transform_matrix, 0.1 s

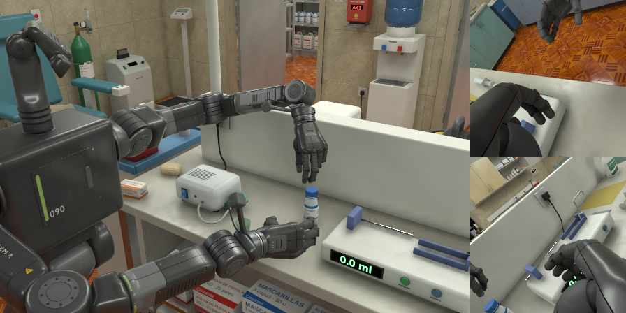R 464 296 186, -37 89 -27, 92 40 4, 68, tips 15 5 125, 21 89 125, 4 88 125, -13 88 122, -28 91 109. L 375 514 190, -2 -4 -100, -75 66 -1, 49, tips 15 -14 124, 24 -79 125, 6 -79 125, -10 -40 66, -21 -39 60. Camera 893 -465 750, -55 72 -42, 80 60 -3
right matrix: -0.141 0.917 -0.373 0.464 0.238 0.397 0.886 0.296 0.961 0.036 -0.275 0.186; gripper: 0.068; thumb: 0.015 0.005 0.125; index: 0.021 0.089 0.125; middle: 0.004 0.088 0.125; ring: -0.013 0.088 0.122; little: -0.028 0.091 0.109
left matrix: -0.659 -0.752 -0.018 0.375 -0.751 0.659 -0.037 0.514 0.040 -0.011 -0.999 0.190; gripper: 0.049; thumb: 0.015 -0.014 0.124; index: 0.024 -0.079 0.125; middle: 0.006 -0.079 0.125; ring: -0.010 -0.040 0.066; little: -0.021 -0.039 0.060

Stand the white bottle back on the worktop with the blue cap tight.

done
